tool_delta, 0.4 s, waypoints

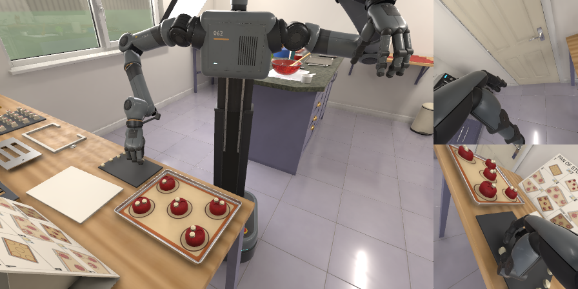R -302 560 759, 1 100 0, 4 0 -100, 9, tips 17 29 107, 25 64 109, 6 44 75, -13 40 66. L 387 127 594, -2 100 0, -11 0 99, 96, tips 17 13 122, 29 -106 123, 6 -107 125, -18 -107 121. Base. Camera 572, 1 53 85, 100 -2 0

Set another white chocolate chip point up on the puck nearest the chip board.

R500501506500500500493t500504500i499492500m500500500r500500500 L500500500 B500500500
